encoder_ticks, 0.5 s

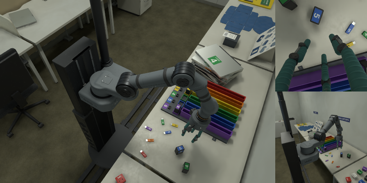R joints -8 -10 53 95 -20 45 -102, 580 115 109, -7 -12 -99, -90 -42 11, 62. Torso joints 855. Base. Camera 591 -477 1192, -33 51 -79, 84 54 0
1958,1930,2648,3125,1822,2560,885,62,855,0,0,2048

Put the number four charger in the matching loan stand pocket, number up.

2054,2010,2784,2822,1771,2854,680,62,855,0,0,2048
